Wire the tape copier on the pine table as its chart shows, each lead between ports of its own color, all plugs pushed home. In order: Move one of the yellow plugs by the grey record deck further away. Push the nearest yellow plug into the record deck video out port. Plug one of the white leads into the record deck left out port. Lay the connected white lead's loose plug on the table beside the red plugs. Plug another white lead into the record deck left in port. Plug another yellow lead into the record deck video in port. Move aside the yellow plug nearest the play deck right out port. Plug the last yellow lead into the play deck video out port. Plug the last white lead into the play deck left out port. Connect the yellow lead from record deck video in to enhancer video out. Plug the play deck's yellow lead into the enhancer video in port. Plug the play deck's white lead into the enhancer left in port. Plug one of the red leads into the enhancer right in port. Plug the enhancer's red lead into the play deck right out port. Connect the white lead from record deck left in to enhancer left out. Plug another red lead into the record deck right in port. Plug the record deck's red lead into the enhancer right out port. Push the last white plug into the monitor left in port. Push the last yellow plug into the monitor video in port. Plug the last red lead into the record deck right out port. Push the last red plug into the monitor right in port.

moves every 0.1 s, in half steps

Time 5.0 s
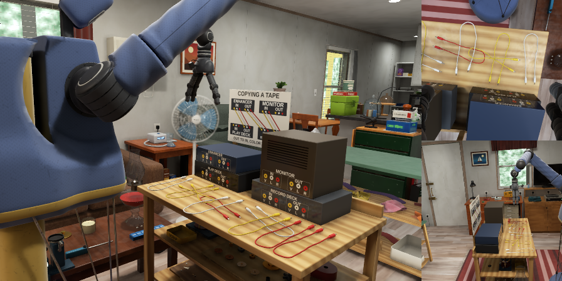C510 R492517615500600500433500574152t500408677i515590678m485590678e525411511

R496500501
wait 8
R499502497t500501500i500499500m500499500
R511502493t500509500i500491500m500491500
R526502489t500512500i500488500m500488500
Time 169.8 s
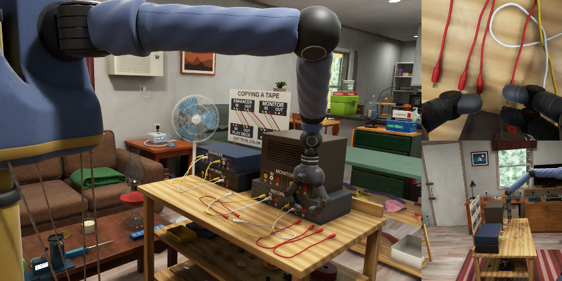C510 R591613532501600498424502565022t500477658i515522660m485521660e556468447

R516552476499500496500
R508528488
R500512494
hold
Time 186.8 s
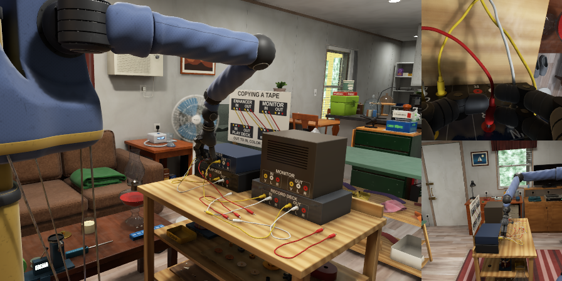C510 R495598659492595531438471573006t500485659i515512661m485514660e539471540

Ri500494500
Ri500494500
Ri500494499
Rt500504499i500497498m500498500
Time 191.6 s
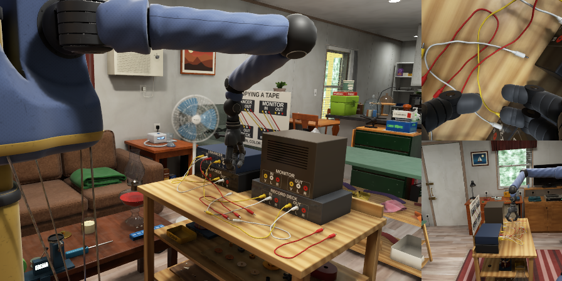C510 R529588587506600505546492588022t500477659i515521660m485521660e557464489

R544506411491550508500
R539530420493544508500e506498435
R534558431496534507500e503508449
R526578449497522503500
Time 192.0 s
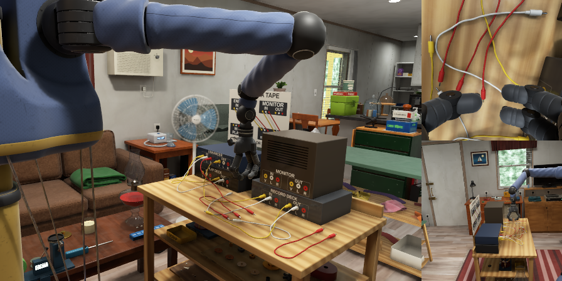C510 R537596571501600500570499571022t500477659i515521660m485521660e558466475

R516594463497514501500
R513594473500510500500
R511590472500508500500e497538489
R509568478500506500500
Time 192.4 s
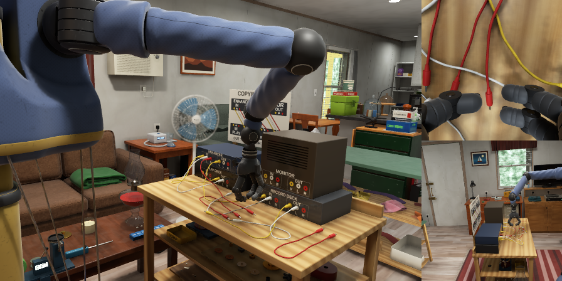C510 R541616565500600499575501566022t500477659i515521660m485521660e557476473

R504546487502506501500
R500526492
hold
hold
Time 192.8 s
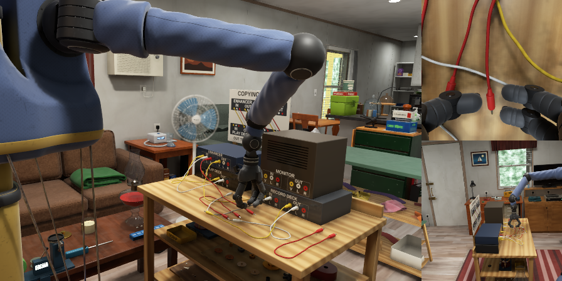C510 R541620563500600500577500564022t500477659i515521660m485521660e557479472

hold
R498502499
R498506499
R499510497500498500500
R497512497
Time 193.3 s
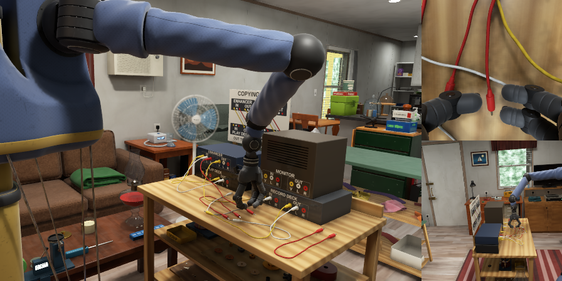C510 R541621563500600500576500565022t500477659i515521660m485521660e557480472

R497512497501498498500
R499510497
R499510497
R499510497
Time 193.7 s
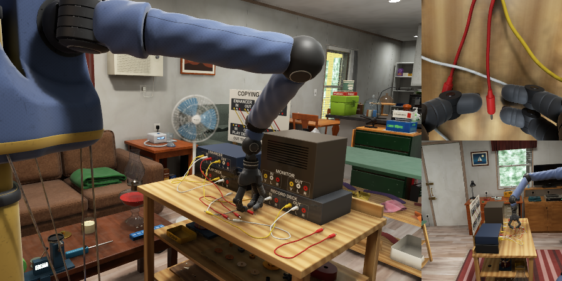C510 R542624563500600500576500565022t500477659i515521660m485521660e557481472

R496512499
R496512499
R496512499
R498512499
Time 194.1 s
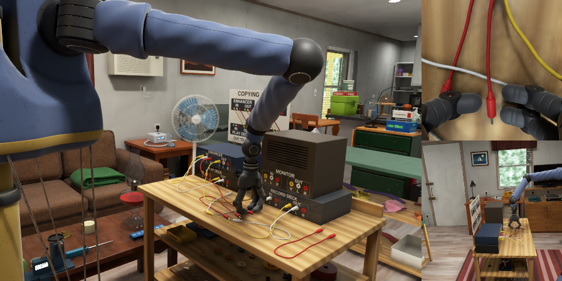C510 R541626563500600500576500565022t500477659i515521660m485521660e557482472

R498500499i500501500
hold
hold
hold
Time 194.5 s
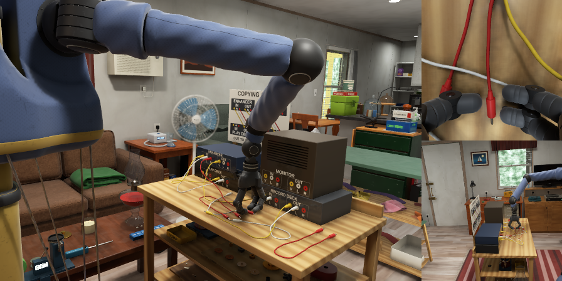C510 R542626563500600500576500565022t500477659i515521660m485521660e557483472

hold
Ri500500501
hold
hold
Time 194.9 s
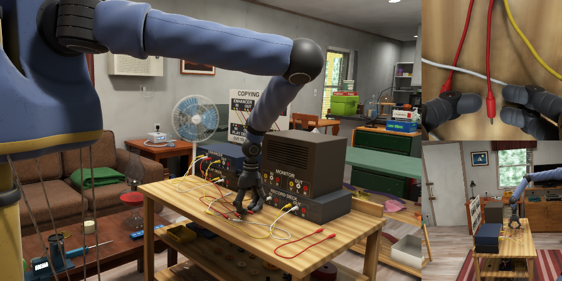C510 R542626563500600500576500565022t500477659i515521660m485521660e557483472

R496504499
R496510499
R498500499
hold
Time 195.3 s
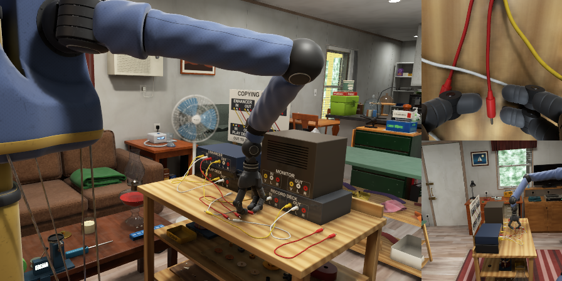C510 R542626563500600500576499565022t500477659i515521660m485521660e557483472

hold
hold
Ri500501501
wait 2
R496504499
R496508499
R496512499
